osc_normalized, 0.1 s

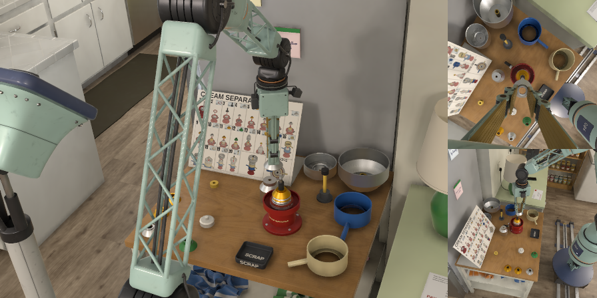R 636 -325 1019, 0 3 -100, -100 2 0, 29. Base. Camera -825 -172 1992, 84 0 -54, -6 -100 -8

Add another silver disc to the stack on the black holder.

[-0.001, -0.018, -0.039, 0.000, 0.000, 0.000, 0.74, 0.000, 0.000, 0.000]
